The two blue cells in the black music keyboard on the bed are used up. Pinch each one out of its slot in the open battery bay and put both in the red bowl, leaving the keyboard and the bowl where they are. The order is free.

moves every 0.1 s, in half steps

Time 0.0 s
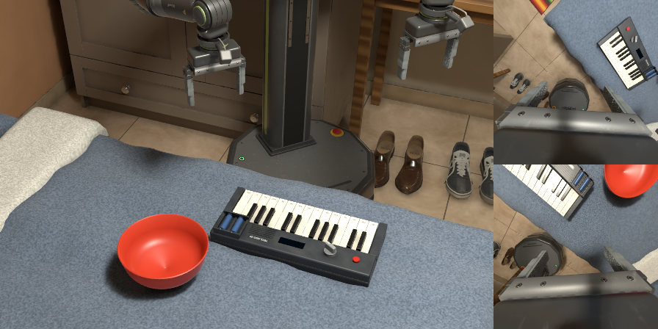C539 R478723588500600500409500459110e434681646 L593702582500600500409500459110e595673651

R500498503500500500460 L501498504
R501498493499502501460
R506498477496506501460
R510498465492514500500
R510500456487522501460
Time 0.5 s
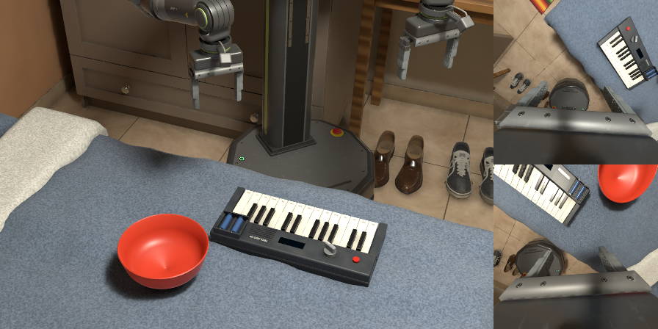C539 R479723582499600496406498467082e437683643 L593702583500600500409500459110e595673651

R509500452483526503460
R509498449482530504460
R509498449482530504460
R509498449480530503472
R509498449480530503500
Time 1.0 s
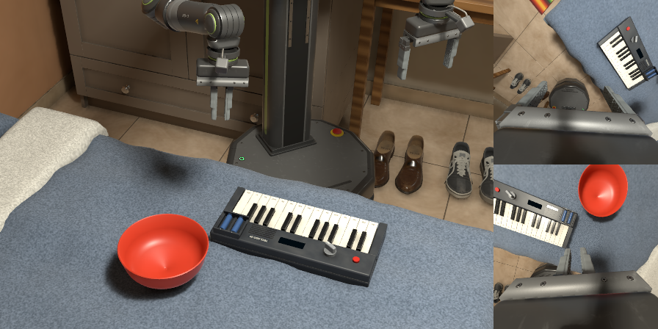C539 R481723569494598482401492492018e446688639 L593702583500600500409500459110e595673651

R507498448480530503500
R507498448480530506500
R509498449482530504500
R509498452480530503500
R507496453482528504500
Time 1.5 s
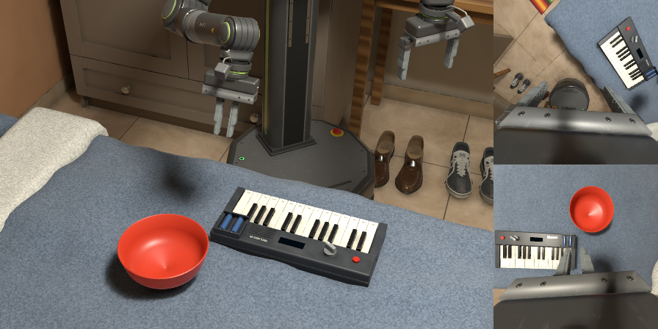C539 R483724552482593467404490526018e458692633 L593702582500600500409500459110e595673651

R507496459486522503500
R507498465490514501500
R504498476494508500500
hold
hold
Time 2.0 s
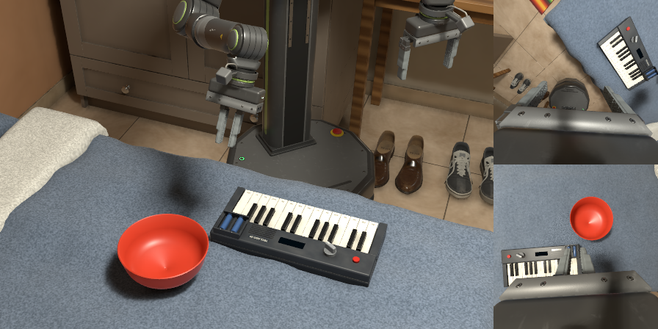C539 R484723545478590463407492536018e465693629 L593702582500600500409500459110e595673651

hold
hold
hold
R501496504
hold
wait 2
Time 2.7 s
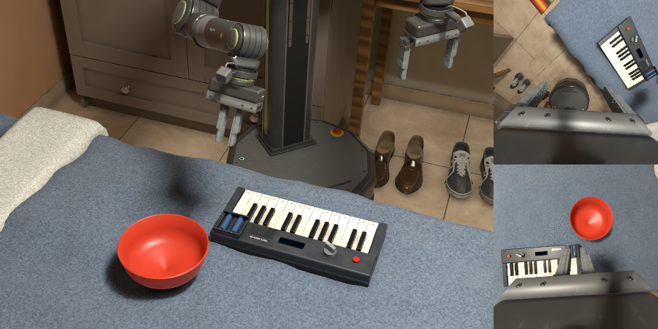C539 R484723545478590463407492536018e465693629 L593702583500600500409500459110e595673651

R501500504 L500502503
R501508504e507512496 L500510503e503506497
R501520501e507524496 L501520504e504518496
R501530501e506532494 L501530504e504528496
R501538501e506538497 L501538501e503534497
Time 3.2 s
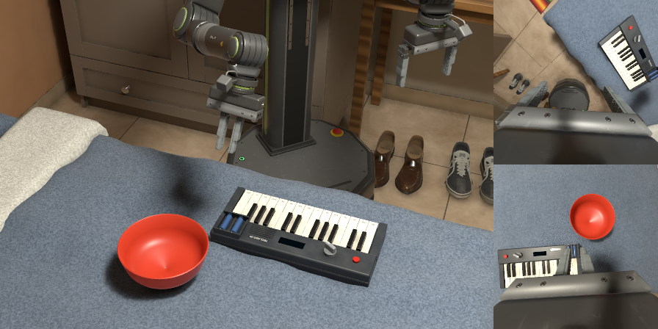C539 R484729545478590463407492536018e465697629 L593708583500600500409500459110e595678651

R500546503e507544499 L500548503e501538499
R500548503e508544500 L501548504e501540499
R501542504e507542499 L501542504e503536497
R501538504e506540497 L500538503e503534497
R500534503e504538496 L500534503e504534496
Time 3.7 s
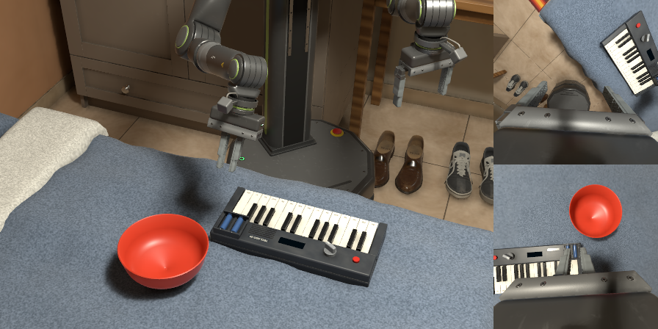C539 R484742546478590463407491536018e466709630 L593721583500600500409500459110e595690652

R501534501e504540496 L500536503e504534496
R501536501e506540494 L503538503e503536497
R501540501e506540497 L503540503e503536497
R500538503e506540497 L501538504e503536497
R500536503e504540496 L500536503e503536497
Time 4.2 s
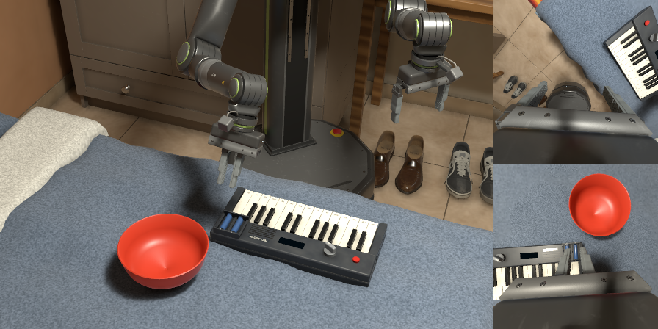C539 R484753545478590463407491536018e466720630 L593732583500600500409500459110e595701652

R500536503e504540496 L500538503e503536497
R500536503e506540497 L500538503e503536497
R501536501e506540497 L500536503e503536497
R500540503e506542497 L500540503e503538497
R500540503e506542497 L500540503e503538497
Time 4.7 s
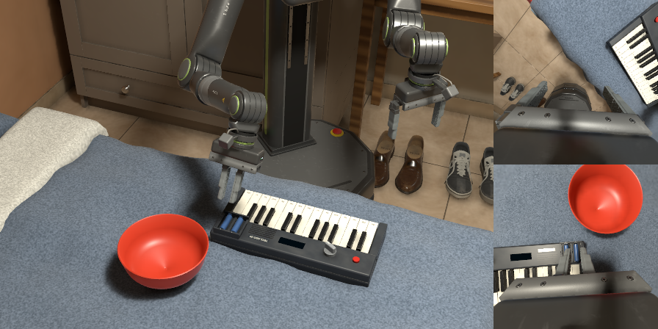C539 R484765546478590463407491536018e465732630 L593743582500600500409500459110e595712651

R500538503e506542497 L501540504e503538497
R501536501e506540497 L501538504e503538497
R501532501e504538496 L501534501e504534496
R500524503e501534493 L501524501e504530493
R500512503e503520494 L501512504e503518494
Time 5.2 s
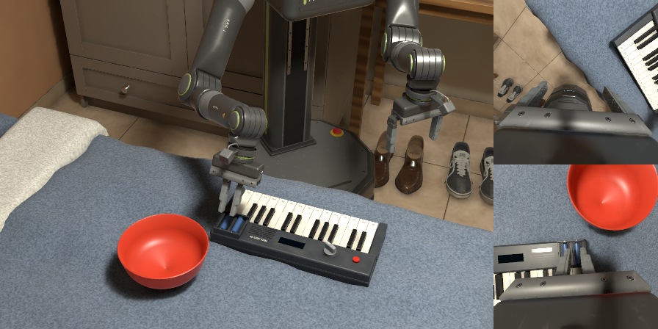C539 R484773546478590463407492536018e465743629 L593752582500600500409500459110e595723651

hold
hold
L500502503
hold
hold
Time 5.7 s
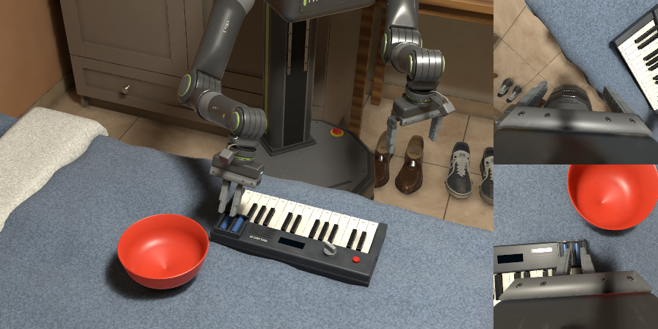C539 R484774545478590463407492536018e465743629 L593752583500600500409500459110e595724651

R499508501
R494520500
R493526501500500503500
R496526501
R499524504
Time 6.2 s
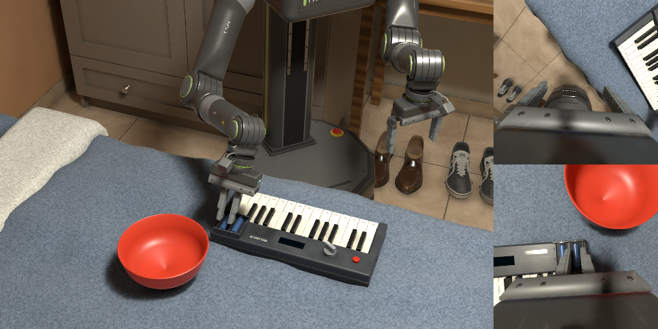C539 R483780545477590464407490536018e466745631 L593752583500600500409500459110e595724651

R499516504
R500506503
hold
hold
R501500501499500499482
